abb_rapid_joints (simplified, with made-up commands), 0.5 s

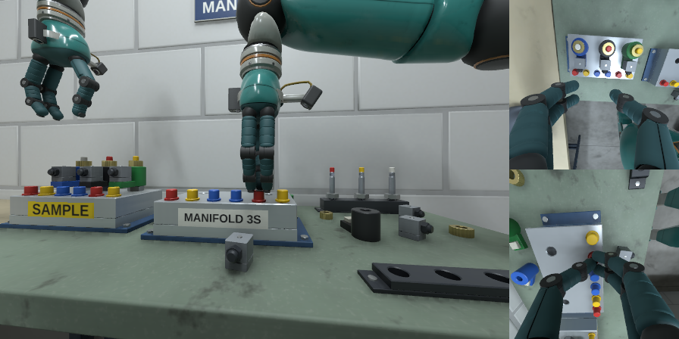R joints 123 39 -67 102 101 -98 -88, 429 27 89, 2 1 -100, -100 1 -2, 0, tips 0 -6 144, 12 5 147, -12 5 147. L joints 135 97 -78 93 -69 112 -60, 462 397 218, 1 -1 -100, 0 -100 1, 44, tips 0 32 146, 12 -30 147, -12 -30 147. Torso joints 370. Base. Head 6 0. Camera 182 9 105, 99 10 0, 10 -99 0
T_ROB_R: MoveAbsJ [123.4,38.9,-66.6,102.0,100.6,-97.6,-87.8], v10, fine, tool0;
T_ROB_R: g_MoveTo 0.0;
T_ROB_R: Set_thumb [0.0,-6.1,143.9];
T_ROB_R: Set_index [11.5,5.2,146.8];
T_ROB_R: Set_middle [-11.5,5.2,147.1];
T_ROB_L: MoveAbsJ [134.9,96.6,-78.1,93.1,-69.1,112.1,-59.8], v10, fine, tool0;
T_ROB_L: g_MoveTo 44.4;
T_ROB_L: Set_thumb [0.0,31.7,145.7];
T_ROB_L: Set_index [11.5,-29.8,146.8];
T_ROB_L: Set_middle [-11.5,-29.8,146.8];
Set_torso [370.0];
Set_base [0.0,0.0,0.0];
Set_head [5.9,0.1];

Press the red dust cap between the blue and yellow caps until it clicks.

T_ROB_R: MoveAbsJ [123.4,38.6,-66.4,101.7,101.8,-98.2,-88.0], v10, fine, tool0;
T_ROB_R: g_MoveTo 0.6;
T_ROB_R: Set_thumb [0.0,15.8,130.1];
T_ROB_R: Set_index [11.5,-15.6,135.2];
T_ROB_R: Set_middle [-11.5,-17.0,134.6];
T_ROB_L: MoveAbsJ [135.0,96.6,-78.0,93.1,-69.1,112.2,-59.7], v10, fine, tool0;
T_ROB_L: g_MoveTo 44.8;
T_ROB_L: Set_thumb [0.0,32.0,146.0];
T_ROB_L: Set_index [11.5,-30.2,146.9];
T_ROB_L: Set_middle [-11.5,-30.2,146.9];
Set_torso [369.2];
Set_base [0.0,0.1,0.0];
Set_head [5.9,0.0];
